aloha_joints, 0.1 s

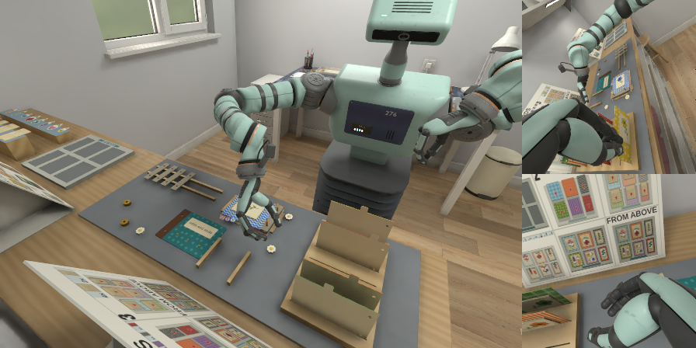R joints 85 62 -59 93 -120 67 -95, 647 -118 939, 4 78 -63, 80 -40 -45, 27, tips 13 20 105, 17 59 105, 3 59 105. L joints -4 134 47 127 148 -50 12, 384 127 1053, 0 0 -100, -54 84 0, 0, tips 12 -34 104, 18 -42 105, 4 -41 105. Torso joints 152. Base. Camera 979 37 1345, -72 -38 -58, -48 88 2
[-0.078, 2.334, 0.819, 2.225, 2.587, -0.865, 0.217, 0.00, 0.012, -0.034, 0.104, 0.018, -0.042, 0.105, 0.004, -0.041, 0.105, 1.485, 1.076, -1.026, 1.627, -2.086, 1.164, -1.656, 0.34, 0.013, 0.020, 0.105, 0.017, 0.059, 0.105, 0.003, 0.059, 0.105, 0.152, 0.000, 0.000, 0.000]

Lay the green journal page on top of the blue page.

[-0.079, 2.334, 0.819, 2.224, 2.587, -0.865, 0.217, 0.00, 0.013, -0.038, 0.103, 0.018, -0.039, 0.104, 0.004, -0.040, 0.104, 1.409, 1.036, -0.971, 1.600, -2.083, 0.984, -1.695, 0.33, 0.013, 0.020, 0.105, 0.017, 0.060, 0.105, 0.003, 0.059, 0.105, 0.152, 0.000, 0.000, 0.000]
